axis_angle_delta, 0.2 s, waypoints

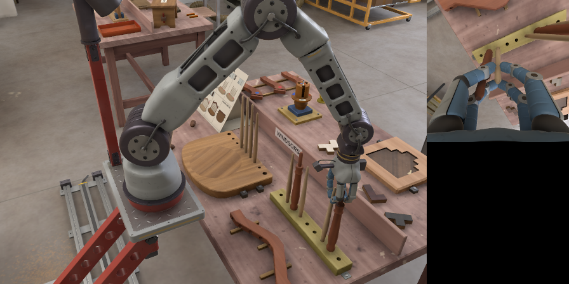R 661 -216 232, 3 4 -100, 36 93 4, 4, tips 19 -9 146, 18 10 146, -18 4 146, -18 -6 146. Base. Camera -4 -823 1012, 34 75 -57, 91 -42 -2

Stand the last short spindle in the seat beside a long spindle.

position: 0.4 0.6 0.1; rotation: -0.81 0.59 0.00 1.8; gripper: 0.0; thumb: 0.0 1.4 -0.7; index: 0.0 -2.1 -1.0; middle: 0.0 -2.2 -1.2; ring: 0.0 2.2 -1.2
base: 0.0 0.0 0.0
